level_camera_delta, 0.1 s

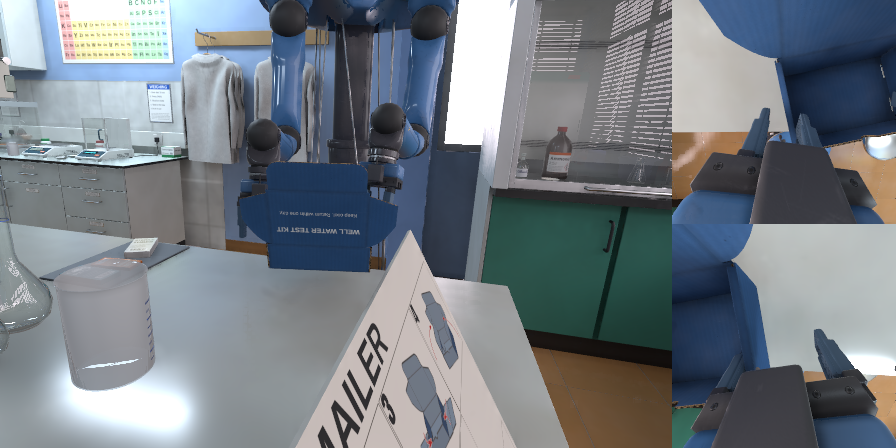R -162 267 879, 0 99 -16, -100 1 3, 82. L 91 218 851, -11 96 -26, -91 1 42, 40. Base. Camera 1167, 1 26 96, 100 -3 0

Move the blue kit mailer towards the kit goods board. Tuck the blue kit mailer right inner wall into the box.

R497511500495501501496 L511511498496501498495 B500500500
